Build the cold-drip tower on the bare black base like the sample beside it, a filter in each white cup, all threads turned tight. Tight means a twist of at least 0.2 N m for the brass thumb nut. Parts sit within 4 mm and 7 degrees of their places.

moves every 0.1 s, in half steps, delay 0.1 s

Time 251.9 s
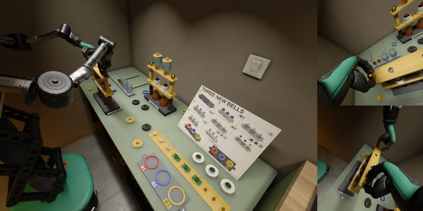C539 R427598444502600500447502585020t515530624i524567625m506563625r490540562l479539556e423565345 L391597488500600500427500431019t515469624i524435625m507435625r490460563l479461557e289570480

R498498499503610499500t502509498i499495499r500500497l500500498 L497498501500610500500i499507498r500500497l500500498
R499498502503610499500t502510497l500501498 L499500502498610499500
R501498503502610501500t503510497i499495499m500497499r500501497 L501500503498608499500m499504498r500499497l500500498
R501498503502612501500t504511497i499494498m500496499l500501498 L502500501500610500500
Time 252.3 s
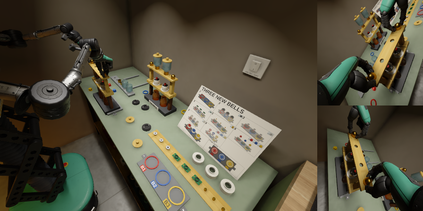C539 R427598443502600499521500598018t513531624i524565625m507562624r491540559l479539553e424567337 L390597488499600501400499502019t515470624i523436625m507436625r490460560l479460554e285566482

R501498503503614499500 L501500498500612500500
R499498502501590498500t502505499i500497499m500498499l500500499 L501500498498588499500t500494499i500502500m500502500
R497498501501546498500t499500500i500500501m500500499r500499501l500500501 L501500498498544499500t500499500i500500501m501500500r500501501l500500501
R497498501498488499500t500499500i500501500m500501500 L499500497500488500500t500501500i500499500m501499500
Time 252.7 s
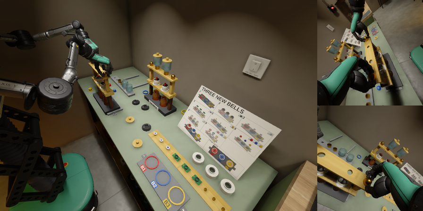C539 R427598444502600501582498557017t513531624i524565625m507562624r491541557l479540552e420570347 L390597488500600500428500569020t515471624i523436625m506436625r490460558l479460553e298566482

R498498499498430499500t501498500i500502500m500502500 L499500497502432501500t500501500i500498500m500498500r500500501
R499498497498398499500t501498500i500503500m500502500 L498498499502400501500t500501499i500497499m500497500
R499500497498390499500t501498500i500503500m500503500 L498496499501390498500t500502500i500496500m500497500
R498500499498388499500t501495500i500504500m500506500r500500503l501499502 L499498497501392496500t500504500i500496500m500495500r500500502l500500502
